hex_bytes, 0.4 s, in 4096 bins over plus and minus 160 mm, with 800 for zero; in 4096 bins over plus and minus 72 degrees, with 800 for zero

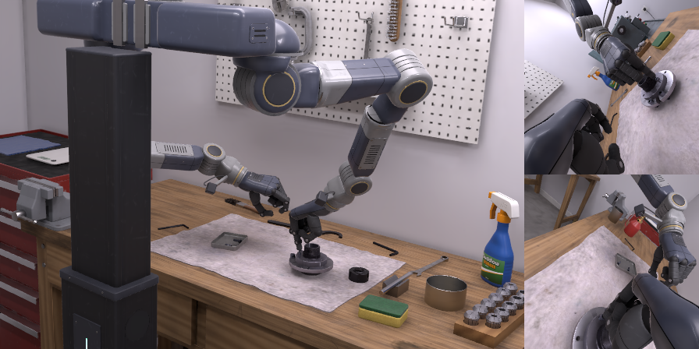R 123 604 1592, -6 100 4, -82 -7 57, 0, tips 21 44 81, 17 48 125, 6 44 75, -10 40 66, -22 39 60. L 69 576 1744, 49 86 13, -81 40 43, 9, tips 18 -30 106, 18 -64 108, 6 -44 74, -10 -40 66, -21 -39 60. Base. Camera 677, 1 26 97, 100 -4 0

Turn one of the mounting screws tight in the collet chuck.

7FF8237F97F585132BFFF8008008008008008008008008008008008008008008007FD801803800800800E95800800800800800800800800800800800800800800800800800800
